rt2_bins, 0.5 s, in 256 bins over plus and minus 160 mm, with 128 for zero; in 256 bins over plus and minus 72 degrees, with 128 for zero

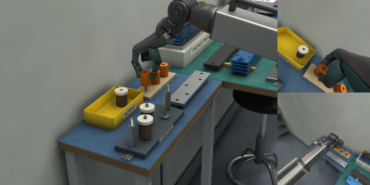R 770 176 68, 0 -1 -100, 96 28 0, 21, tips 15 30 121, 24 67 123, 6 65 122, -8 29 71, -17 30 62. Base. Camera -22 962 575, 65 -61 -45, -70 -71 -4

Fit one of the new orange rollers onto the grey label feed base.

0 92 148 174 128 128 128 235 127 118 134 129 133 130 128 133 131 128 127 124 128 129 125 128 128 128
